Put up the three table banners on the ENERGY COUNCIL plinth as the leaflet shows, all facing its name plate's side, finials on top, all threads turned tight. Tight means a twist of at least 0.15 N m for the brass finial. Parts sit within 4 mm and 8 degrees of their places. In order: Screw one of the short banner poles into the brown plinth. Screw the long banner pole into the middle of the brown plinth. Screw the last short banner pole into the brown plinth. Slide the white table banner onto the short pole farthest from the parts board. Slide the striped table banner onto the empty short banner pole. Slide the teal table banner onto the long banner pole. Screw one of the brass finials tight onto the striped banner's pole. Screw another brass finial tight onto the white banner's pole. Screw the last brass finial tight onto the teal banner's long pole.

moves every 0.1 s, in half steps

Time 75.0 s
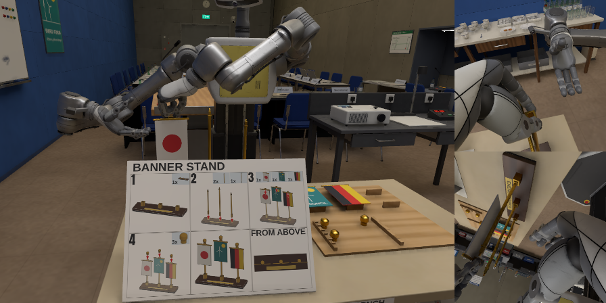C518 R426556509594467491534593516104t509490633i525612635m507613635r489613631e381566595 L457551491486589543596501528001t517461634i517436635m507451568r489454560e559484520

L501506502502502501500t504465483
L501506502t504465483i507535481
L504506501500500500500t504465483
L504506501t504465483
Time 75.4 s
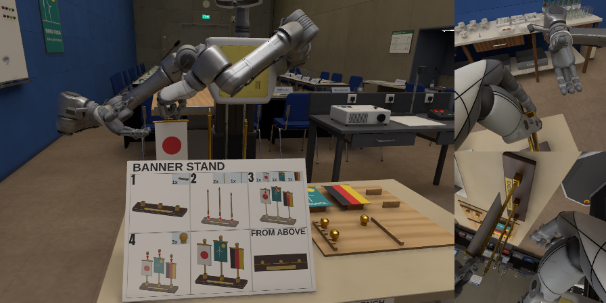C518 R426556509594467491534593516104t509490633i525612635m507613635r489613631e381566595 L457553490487589544596501527001t517461634i517436635m507451568r489454560e558486520

L503506503t505465483
L503504505t505465483
L503504505t505465483
Lt505465483
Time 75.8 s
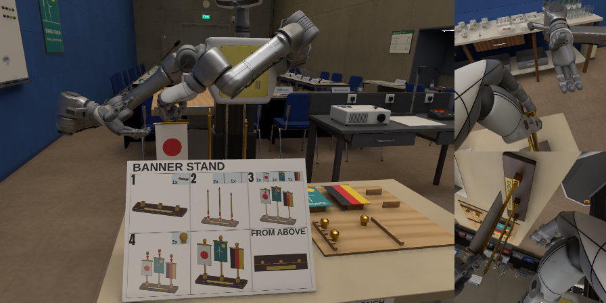C518 R426556509594467491534593516104t509490633i525612635m507613635r489613631e381566595 L457555491486589544596501528001t517461634i517436635m507451568r489454560e558486519

L501498502t505465483
Lt505465483
Lt505465483
Lt505465483
L503502503t505465483
